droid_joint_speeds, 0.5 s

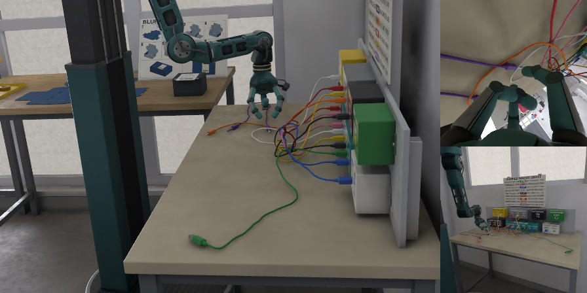R joints -34 7 88 0 -96 104, 395 103 43, 23 -61 -76, 27 -71 65, 37, tips 0 30 107, 22 13 153, -22 13 152. Torso joints 775. Base. Camera 868 -1564 554, -34 88 -33, 94 33 -7

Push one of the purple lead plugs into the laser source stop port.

[0.03, 0.02, -0.24, 0.01, 0.23, -0.04, 0.75, 0.000, 0.000, 0.000, 0.000, 0.000, 0.000, 0.000, 0.000, 0.000, 0.000, 0.000, 0.000, 0.000]
